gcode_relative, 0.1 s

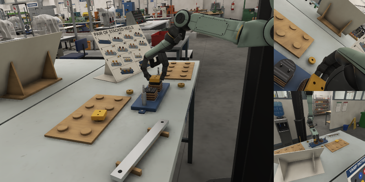R 220 -360 79, 0 0 -100, 61 -79 0, 39, tips 20 27 148, 31 85 150, 8 85 149, -14 51 67. Base. Camera 748 337 368, -48 -79 -38, -84 54 -7

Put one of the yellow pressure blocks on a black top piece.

G91 G1 X0.0 Y-0.1 Z-1.7 A0.0 B0.0 C0.0 S24.3
